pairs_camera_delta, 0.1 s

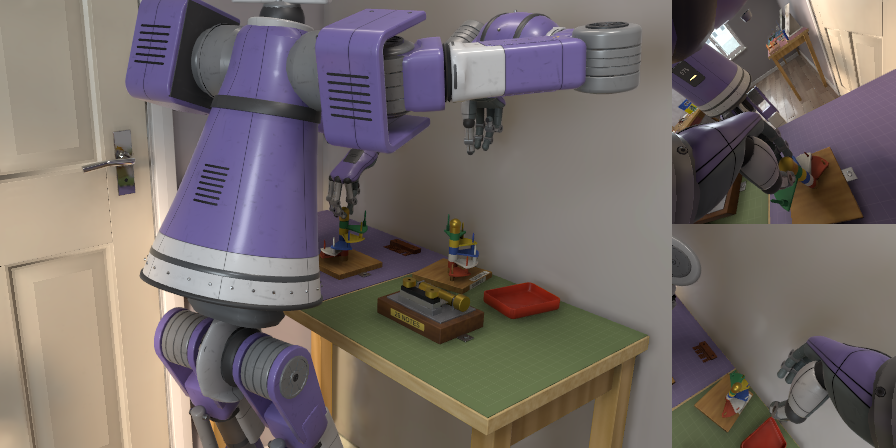R 272 -153 1458, -1 95 31, 55 -26 79, 35, tips 15 22 124, 24 72 125, 7 72 125, -10 40 66. L 19 -30 1642, 0 95 32, 64 -24 73, 16, tips 14 -31 124, 24 -63 125, 6 -61 125, -10 -43 55. Base. Camera 1420, 1 -95 -32

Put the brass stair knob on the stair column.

R: position x=+0 y=+0 z=+0 grip=-1 thumb thumb_x=+0 thumb_y=+0 thumb_z=+0 index index_x=+0 index_y=+0 index_z=+0 middle middle_x=+0 middle_y=+1 middle_z=+0 ring ring_x=+0 ring_y=+0 ring_z=+0 | L: position x=-1 y=+0 z=+2 rotation rx=+0.1 ry=+22.2 rz=+7.5 grip=-15 thumb thumb_x=+1 thumb_y=-12 thumb_z=-4 index index_x=-1 index_y=+6 index_z=-2 middle middle_x=+0 middle_y=+7 middle_z=-3 ring ring_x=+0 ring_y=+0 ring_z=+0 | base forward=+0 left=+0 turn_left=+0.0
